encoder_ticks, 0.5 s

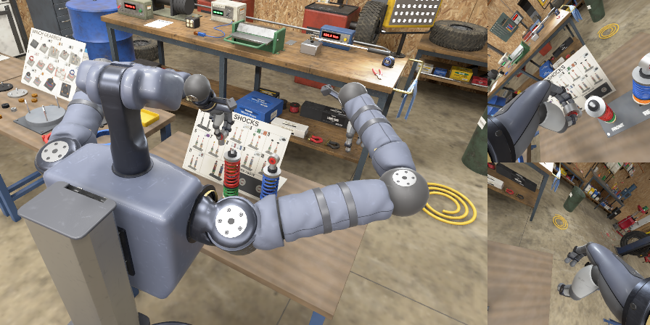R joints 125 62 -110 96 74 -82 62, 580 -400 1122, 0 0 -100, 86 -50 0, 46, tips 15 17 124, 23 77 125, 6 77 125, -10 40 66, -22 39 59. L joints 108 25 -87 114 73 -88 82, 483 10 1095, -1 0 -100, -99 13 1, 18, tips 15 -31 124, 23 -65 125, 6 -64 125, -10 -43 56, -22 -42 51. Torso joints 671. Base. Camera -372 -400 1687, 75 29 -60, 39 -92 5
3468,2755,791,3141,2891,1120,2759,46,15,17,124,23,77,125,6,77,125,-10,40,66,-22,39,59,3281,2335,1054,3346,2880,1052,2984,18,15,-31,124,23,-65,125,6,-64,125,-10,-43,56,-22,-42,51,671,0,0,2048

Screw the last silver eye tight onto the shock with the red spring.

3468,2755,791,3142,2891,1120,2759,46,15,17,124,24,76,125,6,77,125,-10,40,66,-21,39,59,3283,2251,1059,3287,2878,1035,3011,3,16,-42,121,23,-59,124,6,-59,123,-10,-43,56,-21,-41,51,671,0,0,2048
